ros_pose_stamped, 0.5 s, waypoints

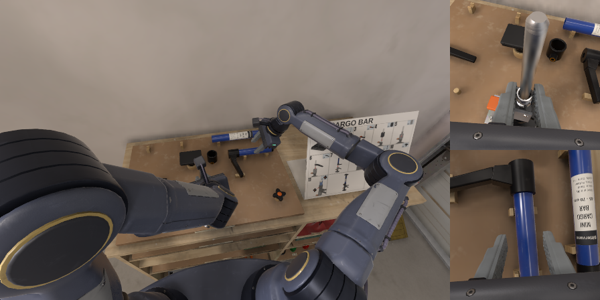R 576 -237 98, 22 36 -91, 97 0 24, 42. L 403 -3 175, 75 13 -65, 17 -99 0, 19. Base. Camera 49 -15 724, 64 -11 -76, -17 -99 0
right_pose: {position: {x: 0.5765, y: -0.2369, z: 0.0984}, orientation: {x: -0.676, y: -0.704, z: -0.212, w: 0.044}}
right_gripper: {position: 0.0425}
left_pose: {position: {x: 0.4032, y: -0.0031, z: 0.1748}, orientation: {x: -0.904, y: -0.076, z: -0.419, w: 0.036}}
left_gripper: {position: 0.0195}
base: {forward: 0.0000, left: 0.0000, turn_left: 0.000}

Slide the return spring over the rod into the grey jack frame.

right_pose: {position: {x: 0.5765, y: -0.2365, z: 0.0985}, orientation: {x: -0.676, y: -0.704, z: -0.213, w: 0.044}}
left_pose: {position: {x: 0.4025, y: -0.0032, z: 0.1631}, orientation: {x: -0.904, y: -0.073, z: -0.419, w: 0.039}}
left_gripper: {position: 0.0335}
base: {forward: 0.0002, left: 0.0001, turn_left: 0.000}
